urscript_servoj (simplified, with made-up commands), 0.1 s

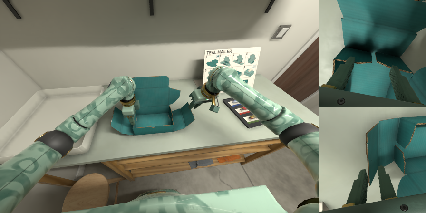R joints 50 46 -43 112 100 -112 75, 477 -217 133, 22 22 -95, -20 96 18, 20. L joints 55 17 -53 91 103 -140 16, 480 100 80, 1 0 -100, 100 -2 1, 63. Torso joints 375. Base. Head -6 49. Camera 129 -8 549, 66 -7 -75, -10 -99 0
right: servoj([0.8673, 0.7966, -0.7435, 1.9485, 1.7533, -1.9620, 1.3025])
right: rq_move(209)
left: servoj([0.9624, 0.3011, -0.9192, 1.5957, 1.7969, -2.4367, 0.2845])
left: rq_move(109)
set_torso([0.375])
set_base([0.000, 0.000, 0.0000])
set_head([-0.1014, 0.8487])

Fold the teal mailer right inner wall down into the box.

right: servoj([0.7890, 0.8339, -0.6903, 1.8635, 1.6738, -1.8690, 1.2985])
left: servoj([0.9540, 0.2935, -0.9130, 1.5785, 1.7824, -2.4284, 0.2655])
left: rq_move(108)
set_torso([0.373])
set_base([0.000, 0.000, -0.0001])
